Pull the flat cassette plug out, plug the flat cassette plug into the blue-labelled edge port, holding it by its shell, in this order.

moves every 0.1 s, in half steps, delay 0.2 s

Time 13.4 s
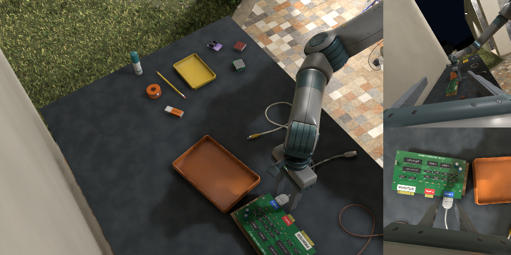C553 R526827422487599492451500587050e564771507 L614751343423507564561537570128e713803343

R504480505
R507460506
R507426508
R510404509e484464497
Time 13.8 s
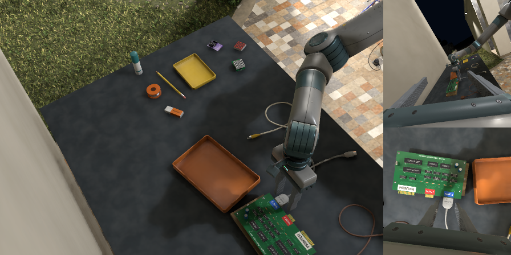C553 R526826422487599492451500587050e564770507 L614751343423507564561537570128e713803343

R510388509e481452494
R511386507e474432499
R508400505e469416503
R507422506e472420506
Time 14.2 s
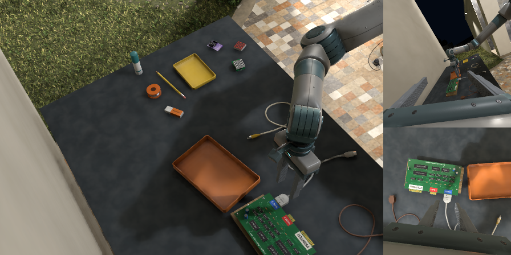C553 R528810423486599492451501587050e561765508 L614751343423507564561537570128e713803343

R504452505e484448502
hold
hold
hold
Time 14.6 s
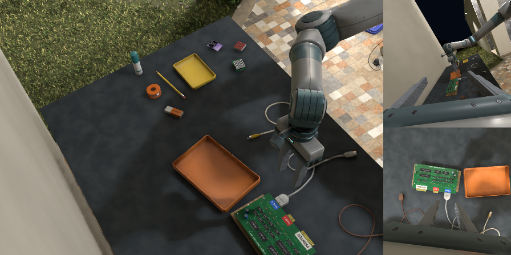C553 R529798424486599492451500587050e557752509 L614751343423507564561537570128e713803343

hold
hold
hold
hold
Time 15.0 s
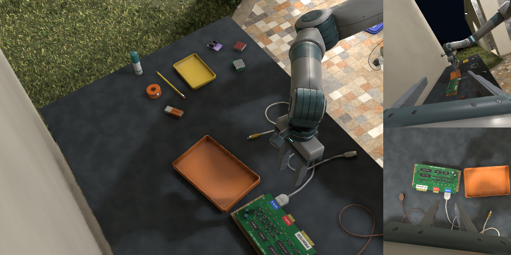C553 R529797424487599492451500587050e556752509 L614751343423507564561537570128e713803343

hold
hold
hold
hold
